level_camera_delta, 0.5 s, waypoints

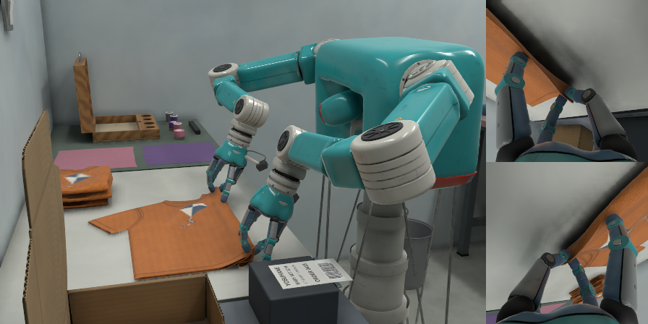R -64 450 1276, -40 91 -12, -88 -42 -23, 0, tips 0 -3 124, 75 0 122, 0 10 124, -76 0 122. L 19 451 939, -41 91 -11, 88 42 22, 0, tips 0 6 123, 76 0 122, 0 -8 123, -76 0 122. Base. Camera 484, 0 28 96, 100 0 0

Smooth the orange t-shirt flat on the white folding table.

R517507505500500501501t500528476i500500499m500461464r500500500 L517508504499500501500t500473476i500500500m500538463r501500500 B500500500
